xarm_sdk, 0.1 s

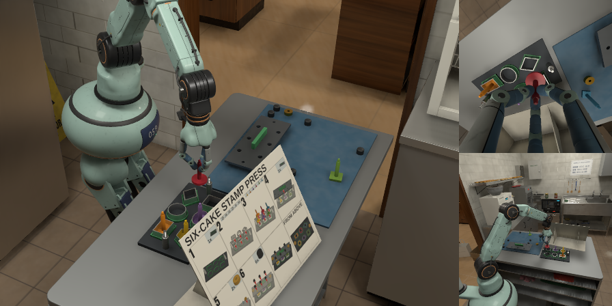R 393 -367 149, 1 0 -100, 93 38 1, 6, tips 0 -11 146, 10 5 147, -10 6 146. Base. Camera 859 -1611 1211, -23 76 -61, 95 30 2
arm.set_servo_cartesian([392.9, -366.7, 149.4, 179.7, 0.1, 112.0])
arm.set_gripper_position(38)
arm.move_thumb(0.0, -10.7, 146.1)
arm.move_index(9.6, 5.3, 146.5)
arm.move_middle(-10.3, 5.9, 146.5)
base.move(0.0, 0.0, 0.0)

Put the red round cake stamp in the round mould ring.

arm.set_servo_cartesian([369.6, -410.1, 137.4, 180.0, 0.3, 112.0])
arm.set_gripper_position(0)
arm.move_thumb(0.0, 0.5, 140.0)
arm.move_index(-7.3, -2.9, 136.5)
arm.move_middle(6.5, -3.3, 136.0)
